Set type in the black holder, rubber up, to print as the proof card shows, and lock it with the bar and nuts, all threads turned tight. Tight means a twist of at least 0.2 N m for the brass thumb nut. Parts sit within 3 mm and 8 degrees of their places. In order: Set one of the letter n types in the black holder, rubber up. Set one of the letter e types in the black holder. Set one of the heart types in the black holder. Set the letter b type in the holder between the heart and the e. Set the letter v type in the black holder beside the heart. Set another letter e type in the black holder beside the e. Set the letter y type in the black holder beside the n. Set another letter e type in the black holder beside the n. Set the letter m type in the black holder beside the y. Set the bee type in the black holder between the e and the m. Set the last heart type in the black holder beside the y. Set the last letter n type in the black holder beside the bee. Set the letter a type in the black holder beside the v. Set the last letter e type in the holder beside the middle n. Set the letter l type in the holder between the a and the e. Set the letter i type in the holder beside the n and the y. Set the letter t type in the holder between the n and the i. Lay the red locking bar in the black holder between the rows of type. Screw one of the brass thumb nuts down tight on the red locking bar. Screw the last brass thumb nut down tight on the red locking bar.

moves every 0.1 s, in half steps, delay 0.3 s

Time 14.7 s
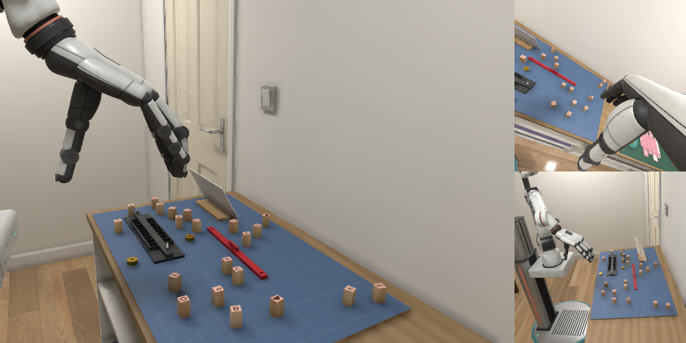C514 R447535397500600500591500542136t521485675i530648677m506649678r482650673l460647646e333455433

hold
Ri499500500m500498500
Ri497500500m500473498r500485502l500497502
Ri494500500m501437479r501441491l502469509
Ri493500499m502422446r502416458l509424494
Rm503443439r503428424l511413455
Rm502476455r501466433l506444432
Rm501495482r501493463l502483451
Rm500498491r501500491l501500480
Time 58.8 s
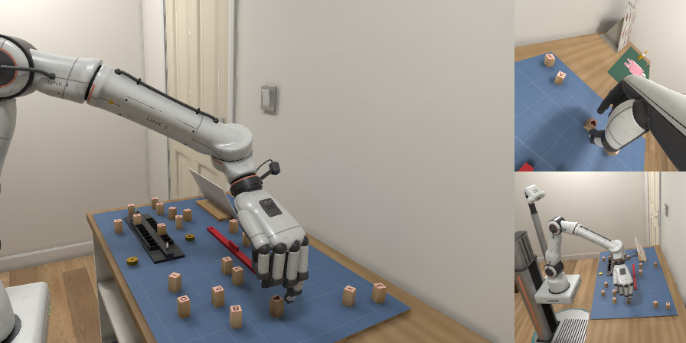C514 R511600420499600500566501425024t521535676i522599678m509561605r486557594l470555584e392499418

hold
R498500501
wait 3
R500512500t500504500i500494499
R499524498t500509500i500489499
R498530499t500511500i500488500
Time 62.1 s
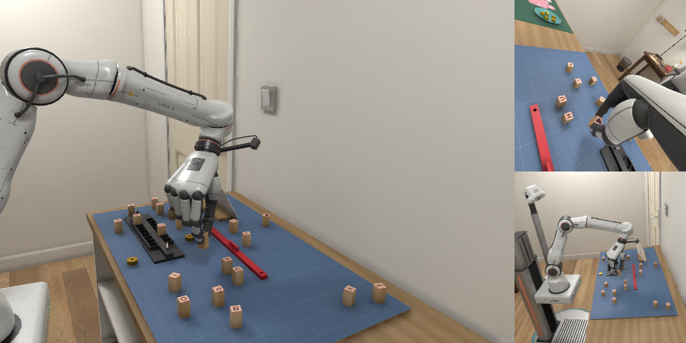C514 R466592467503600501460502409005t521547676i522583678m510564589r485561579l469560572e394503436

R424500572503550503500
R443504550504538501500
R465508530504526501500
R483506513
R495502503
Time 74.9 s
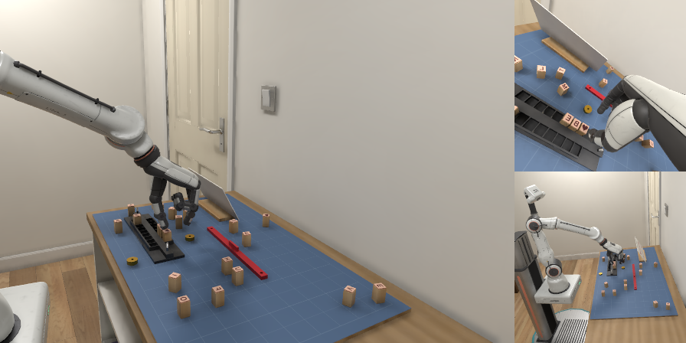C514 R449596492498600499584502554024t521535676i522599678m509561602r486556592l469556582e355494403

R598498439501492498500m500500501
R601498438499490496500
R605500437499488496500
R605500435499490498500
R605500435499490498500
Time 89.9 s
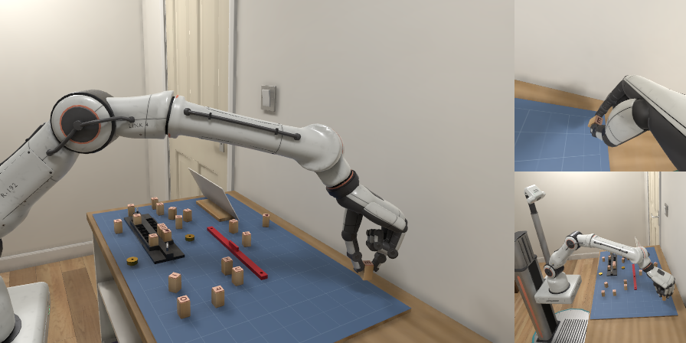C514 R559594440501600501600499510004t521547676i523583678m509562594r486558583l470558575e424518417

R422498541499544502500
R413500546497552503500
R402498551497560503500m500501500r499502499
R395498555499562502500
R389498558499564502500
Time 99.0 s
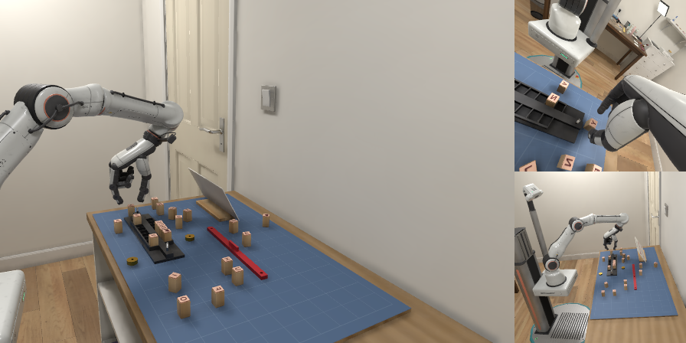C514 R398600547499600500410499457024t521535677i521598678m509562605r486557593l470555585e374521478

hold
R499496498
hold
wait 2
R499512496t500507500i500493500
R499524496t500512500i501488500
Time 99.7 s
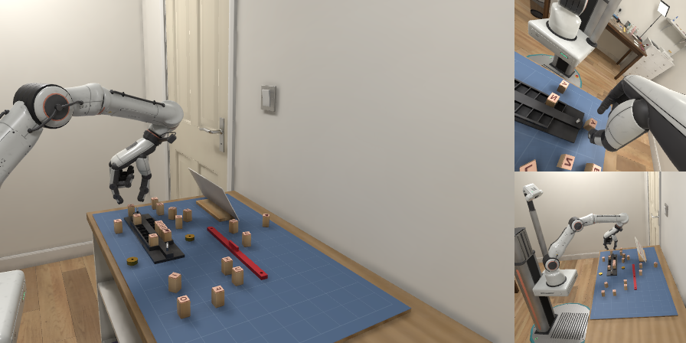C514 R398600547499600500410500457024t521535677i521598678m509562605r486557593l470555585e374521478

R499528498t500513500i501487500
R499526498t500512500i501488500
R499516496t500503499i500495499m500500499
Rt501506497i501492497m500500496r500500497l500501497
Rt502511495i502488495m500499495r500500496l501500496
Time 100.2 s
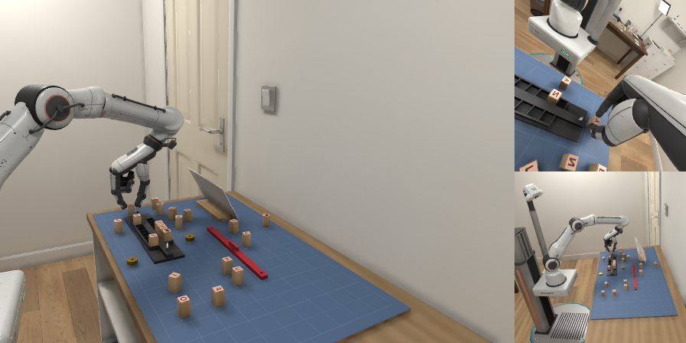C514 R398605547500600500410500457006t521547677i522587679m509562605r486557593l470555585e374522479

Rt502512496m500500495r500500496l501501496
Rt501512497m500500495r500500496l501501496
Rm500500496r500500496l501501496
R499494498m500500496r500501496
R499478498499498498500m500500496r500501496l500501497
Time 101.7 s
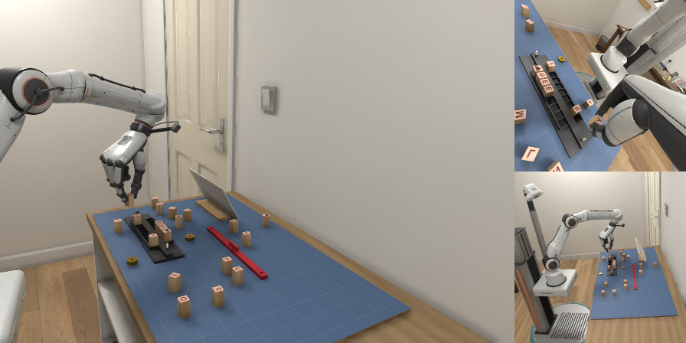C514 R403592530499600502459502409005t521548676i523584678m509563589r486560580l469559572e367512471

R560500492495418497500
R547506498498440499500
R531508498499462498500
R514506498499482496500
hold
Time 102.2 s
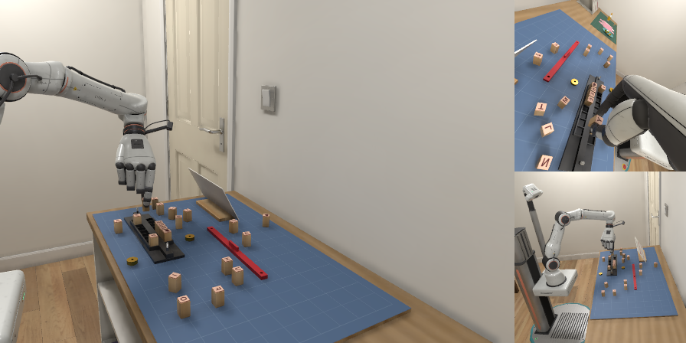C514 R418593524498600499541500409005t521548676i523584678m509563589r486560580l469559572e359505462

hold
hold
R501512498502502499500
R501524498
R499530498
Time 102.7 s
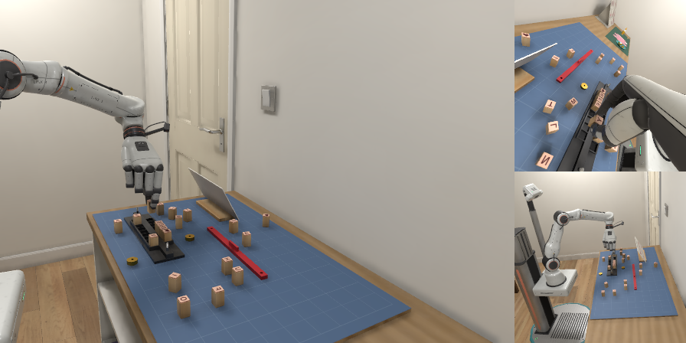C514 R421594524499600498552499414005t521548676i523584678m509563589r486560580l469559572e358504460

R499528498
R499524496
R499516496
R499514498
R499512498
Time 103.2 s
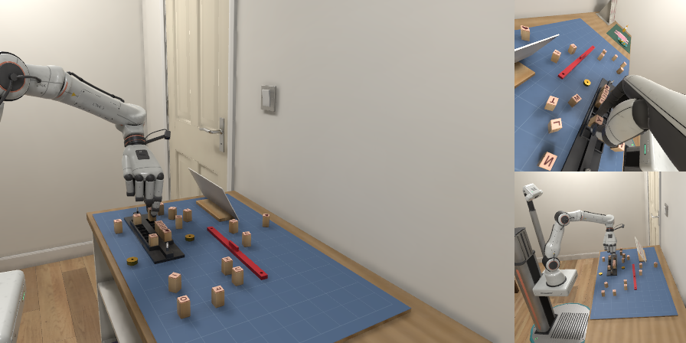C514 R422601524500600498551499414005t521548676i523584678m509563589r486560580l469559572e359504462

R499506498
R499500498
hold
hold
Rt501506499i500495499
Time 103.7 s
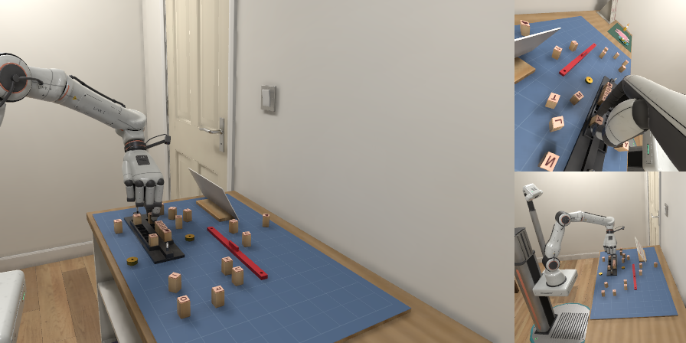C514 R422605524499600499551499414005t521548676i523584678m509563589r486560580l469559572e359505463

R499500498t499500500i500499500
Rt500499500i500501500
Rt500498500i500501500
Rt501498500i500502500
Rt501498500i500503500
Rt500501500i500499500
R499484498t500496500i499505500m500501504r500500504l501498504
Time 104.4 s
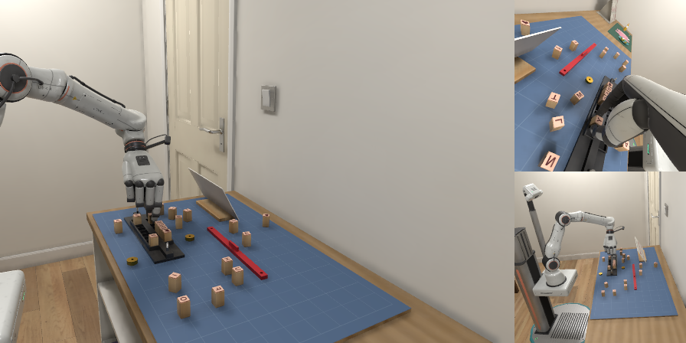C514 R422605524499600499551499414008t521546676i522586678m509563589r486560580l469559572e359505463

R499462498t500491500i499510500m500499506r500498505l500498505
R492454525502502499500m500499511r500496506l501498509
R483464567m499499509r500498507l501498506
R478478603500504500500i500502500m499501506l500500504
R474492619500504500500t500499500m500500503r500500506l500500502
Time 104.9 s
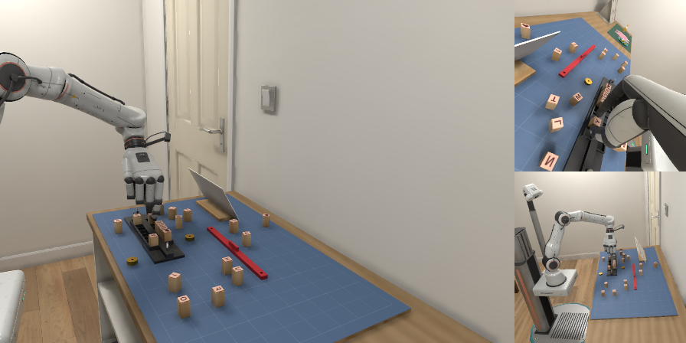C514 R422601524500600499551499414015t521541677i522591678m509563593r486560583l469557575e359504462

R473502617502504499500m500500503r500500503l500500503
R476506604m500500503r500500503
R479508591504502501500m500500503
R484520564504502501500
R491524537r500500501l501500501
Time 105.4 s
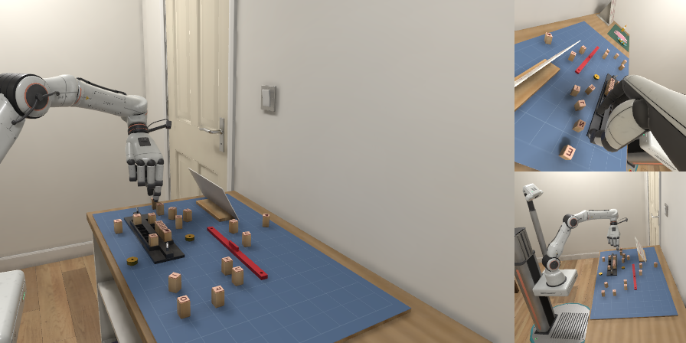C514 R416596550500600499548499412024t521535676i522598678m509562602r486557592l469556582e361518481

R496514516
hold
hold
hold
R500512500t500504500i499496500
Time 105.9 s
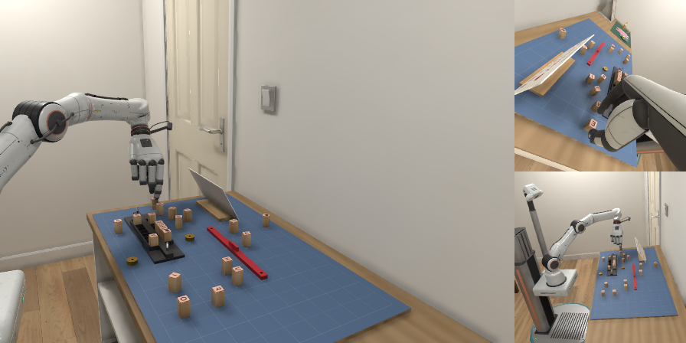C514 R413600565500600500546500411024t521535676i522598678m509562605r486557594l470556585e363533493

R499524498t500509500i500490500
R499530498500502500500t500511500i500488500
R499524498t500511500i501487500
R499514496t500510500i500494500
Rt500503500i501494500
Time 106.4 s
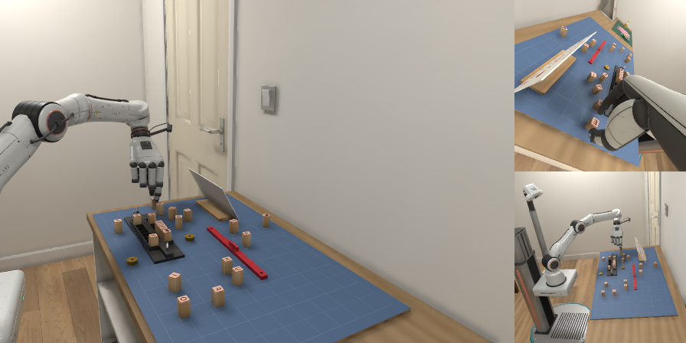C514 R413603566500600500547501411018t521539677i521595678m509562605r486557594l470556585e363533493

Rt501502499i501495498r500500499l500500499
R499498498t501506497i502489496m500500496r500500496l500500496
Rt501511496i502487495l501500496
Rt501512496i501489496m500500495r500500496l501501496
R499494498t501513496m500500495r500500496l501501496
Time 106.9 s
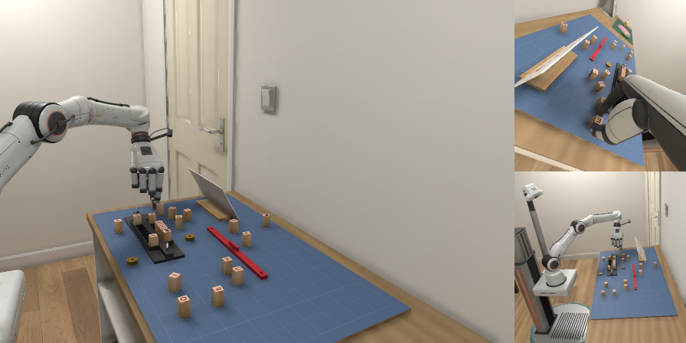C514 R413606565500600500546500411005t521547677i522585679m509562605r486557594l470556585e363533494

R499478496i502489497r500500496
R498458492500494500500m500500496r499501496l500501497
R499446480500478500500m500500496r499501496l500501497
R497446464500460500500
R494456454502450499500m500500496r500501496l500501497
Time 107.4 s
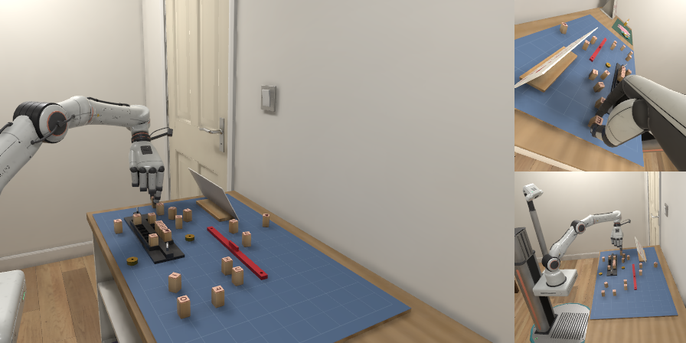C514 R413605565500600500546500411005t521547676i522583678m509563598r486557587l470557578e363533494

R492472448502444501500m500500496l500501497
R494484446501440502500
R493490444500436500500t502512497m500501497r500502498l500501498
R492494440500434500500
R493496434500428500500
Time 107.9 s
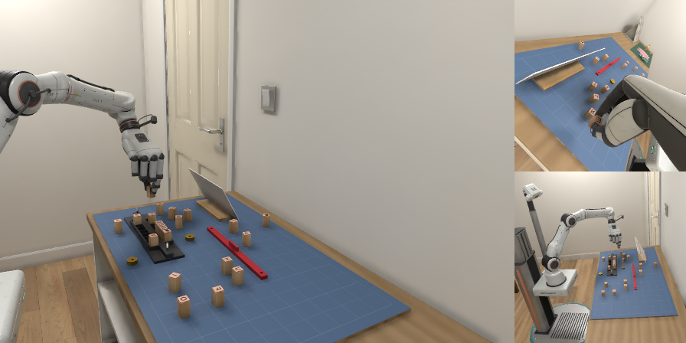C514 R412594556499600501576502435004t521547676i523583678m509563593r486558582l469559574e356512475

R494496431500424500500m500500499r499502499
R492498430501422502500
R492498430501420502500
R496498437500430500500
R499504457500452500500
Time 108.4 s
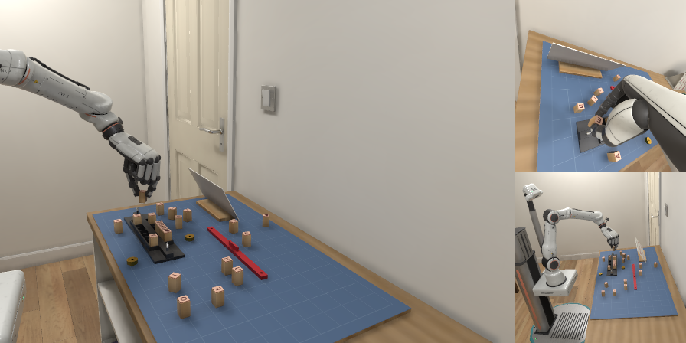C514 R410593540497600499600503496005t521547676i523583678m510564590r486560580l469560572e347496443

R500508475500472500500
hold
R501498496
hold
hold
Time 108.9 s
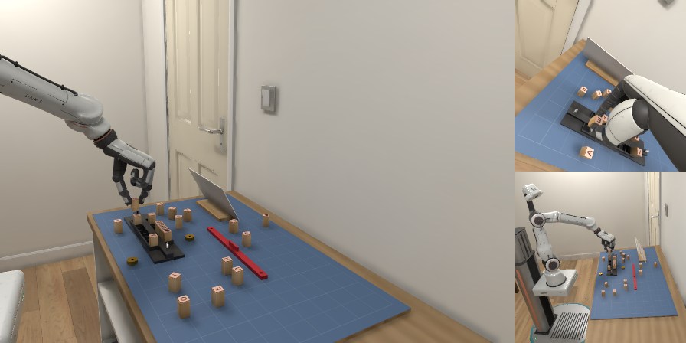C514 R409594526497600497587504549005t521547676i523583678m510564589r485561579l469560572e339493421

R497508497503502495500
R494518493506502490500
R495528495
R499532498503500497500
R499530498
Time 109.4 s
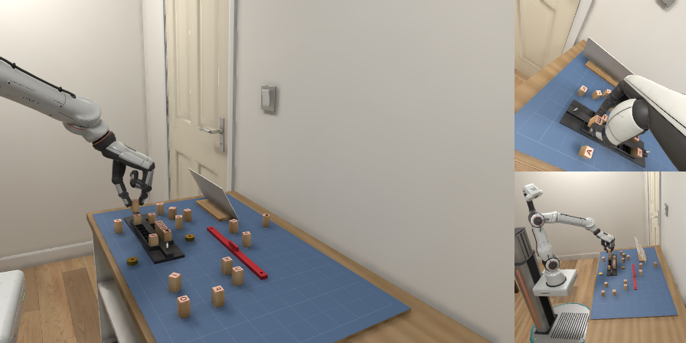C514 R408595526500600499587501549005t521548676i523583678m510564589r485561579l469560572e339493420

R499522496
R499516498
R501516498
hold
hold
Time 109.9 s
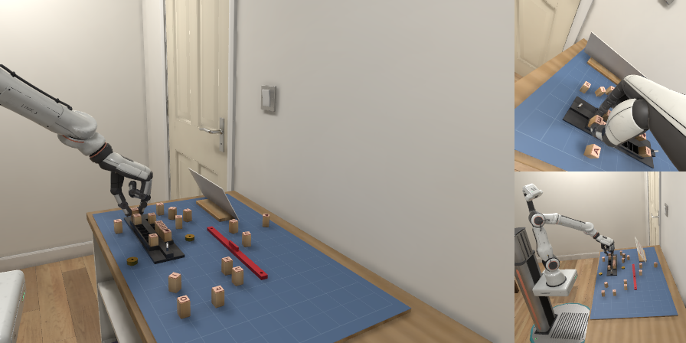C514 R408602526502600501587497549005t521548676i523584678m510564589r485561579l469560572e339493421

hold
hold
R499484498
R499468498
R499460498
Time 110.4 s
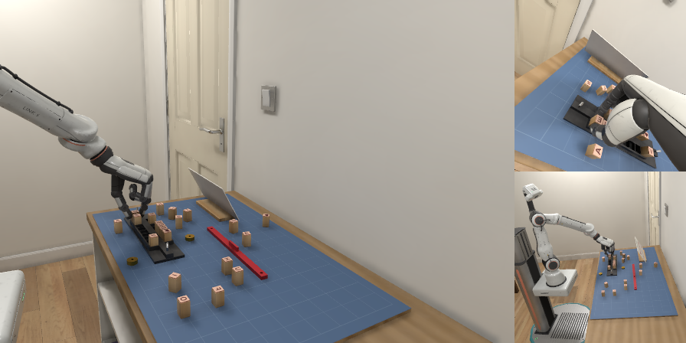C514 R408604526502600501587498549005t522548676i523584678m510564589r485561579l469560572e340493422

R499464498
R499478498
hold
Rt502511497i501487496
hold
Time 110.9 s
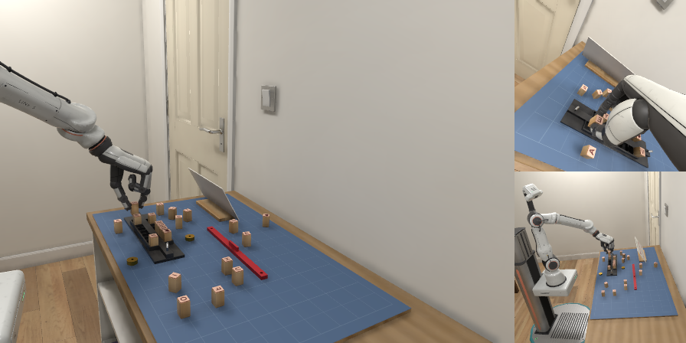C514 R408597526502600501587497549005t522548676i523584678m510564589r485561579l469560572e338494419

hold
hold
R499514498501498498500
R501526498503496495500
R501530498503496495500
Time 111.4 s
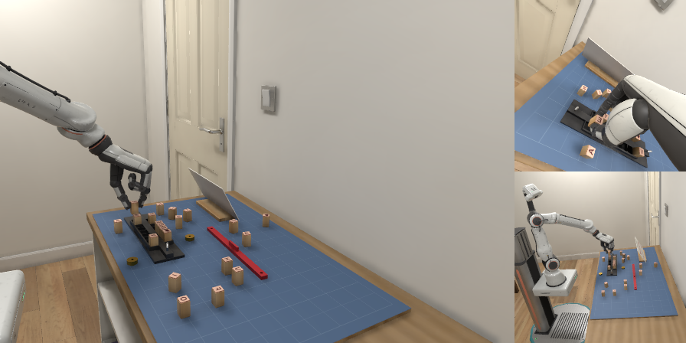C514 R408596526502600501587498549005t522548676i522584678m510564589r485561579l469560572e338494419

R499526498
R499522498
R499518498
R499510498
hold
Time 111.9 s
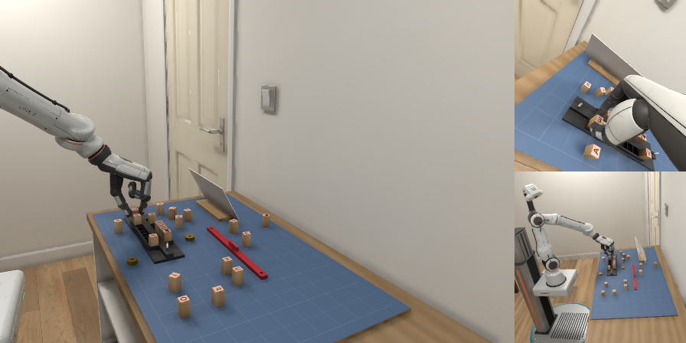C514 R408603526505600502586495551005t522548676i522584678m510564589r485561579l469560572e339493420

hold
Rt501508498i501490497
R499500498t500503499i500497499
Rt500499500i500501500
Rt500499500i500501500
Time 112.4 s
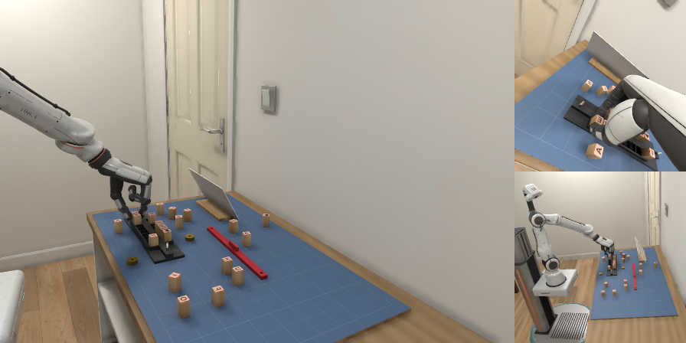C514 R408605526505600502586494551005t522548676i522584678m510564589r485561579l469560572e339493421

R501500498t500498500i500502500
Rt500498500i499502500
Rt500496500i499504500
Rt500497500i499504500m500500502r500499501l500499501
R499494498m500499507r500498506l501498505
R499478498t500494500i500507499m500499506r500498505l500498504
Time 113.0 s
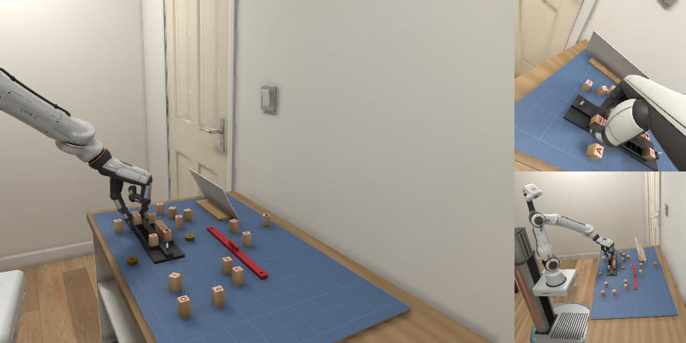C514 R408605526505600502586494551009t522545676i522586678m510564589r485561579l469560572e340493422

R506462498t500493500i500508499m499499510r500498509l501498508
R531456500501508502500m499500506r500500506l500500505
R560460501499516504500m499501505r500500505l500501504
R589476499499524504500m500500503r500500503l501500502
R607494498499528504500m500500503r500500503l501500502
